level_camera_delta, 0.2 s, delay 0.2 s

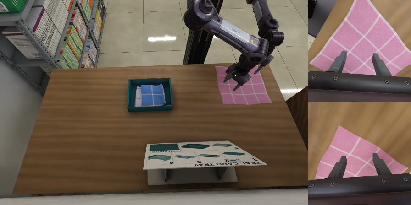R 413 792 530, -2 100 2, -60 -3 80, 60. L 561 794 645, -5 100 -6, 61 -2 -79, 60. Base. Camera 871, -2 88 47, 100 2 0

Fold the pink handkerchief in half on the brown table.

R489513520498532499504 L536512481502533496505 B500500500
